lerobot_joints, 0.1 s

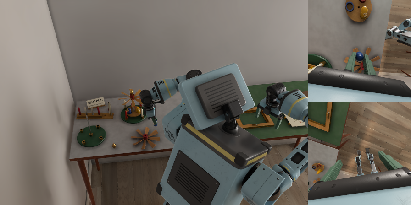R joints 137 12 -94 91 -67 91 -102, 449 0 316, 0 0 -100, 0 -100 0, 110. L joints 122 27 100 127 88 87 -14, 122 555 126, 19 -16 -97, -65 -76 0, 23. Torso joints 439. Base. Camera -742 -507 1462, 48 59 -65, 76 -65 -3
{"right_j1.pos": 136.7, "right_j2.pos": 12.2, "right_j3.pos": -93.9, "right_j4.pos": 90.7, "right_j5.pos": -66.7, "right_j6.pos": 91.3, "right_j7.pos": -102.2, "right_grip.pos": 100, "left_j1.pos": 122.3, "left_j2.pos": 27.2, "left_j3.pos": 99.9, "left_j4.pos": 126.8, "left_j5.pos": 88.4, "left_j6.pos": 87.5, "left_j7.pos": -13.7, "left_grip.pos": 21, "t1.pos": 439.2, "forward.pos": 0.0, "left.pos": 0.0, "turn_left.pos": 0.0}

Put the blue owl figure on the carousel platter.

{"right_j1.pos": 136.7, "right_j2.pos": 12.3, "right_j3.pos": -93.8, "right_j4.pos": 90.8, "right_j5.pos": -66.7, "right_j6.pos": 91.2, "right_j7.pos": -102.1, "right_grip.pos": 100, "left_j1.pos": 122.2, "left_j2.pos": 16.3, "left_j3.pos": 102.9, "left_j4.pos": 125.8, "left_j5.pos": 87.6, "left_j6.pos": 86.3, "left_j7.pos": -15.8, "left_grip.pos": 18, "t1.pos": 439.2, "forward.pos": 0.1, "left.pos": 0.0, "turn_left.pos": 0.0}
